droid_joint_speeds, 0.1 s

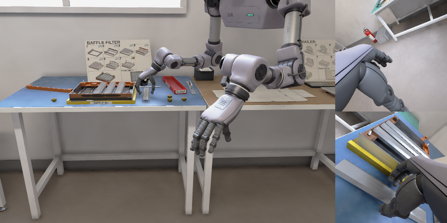R joints -18 13 115 -10 -66 39, 373 -373 804, 0 0 -100, 87 -50 0, 51, tips 15 13 124, 24 80 125, 5 78 125, -11 40 65, -27 38 59. L joints 22 22 84 23 -70 -2, 594 425 885, 0 0 -100, -100 0 0, 96, tips 15 12 123, 26 -105 124, 5 -106 125, -16 -106 122, -40 -102 103. Torso joints 480. Base. Camera 1065 931 1225, -51 -79 -34, -84 54 1

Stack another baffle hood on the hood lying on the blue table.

[0.13, 0.22, 0.32, 0.20, -0.45, 0.01, 0.50, 0.000, 0.000, 0.000, 0.000, 0.000, 0.000, 0.000, 0.000, 0.000, 0.000, 0.000, 0.000, 0.000, 0.000, 0.000, 0.00, 0.00, 0.00, 0.00, 0.00, 0.00, 0.00, 0.000, 0.000, 0.000, 0.000, 0.000, 0.000, 0.000, 0.000, 0.000, 0.000, 0.000, 0.000, 0.000, 0.000, 0.000, 0.000, 0.000, 0.000, 0.00]
